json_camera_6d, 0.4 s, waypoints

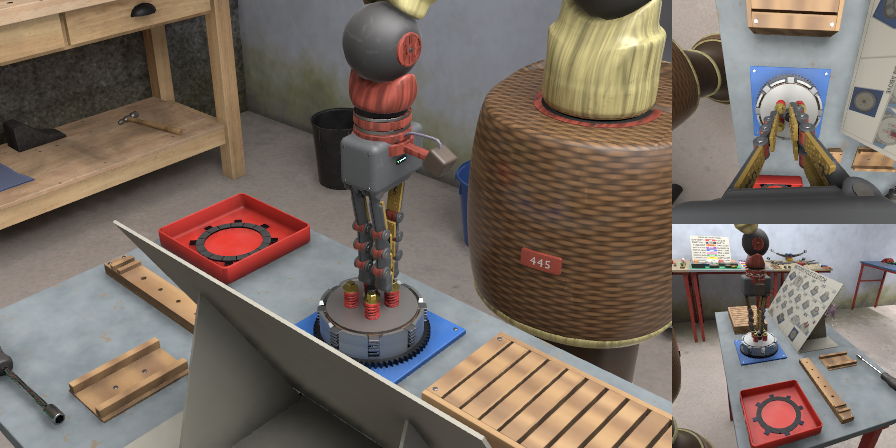R 57 52 961, 3 87 49, -65 39 -65, 16. Camera 620, -3 -87 -49
{"arm": {"position": [0.057, 0.052, 0.961], "rotation": [0.761, 0.297, -0.577, -0.648, 0.392, -0.653], "gripper": 0.016}}

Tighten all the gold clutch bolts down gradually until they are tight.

{"arm": {"position": [0.066, 0.052, 0.961], "rotation": [0.979, -0.128, 0.157, 0.200, 0.475, -0.857], "gripper": 0.016}}
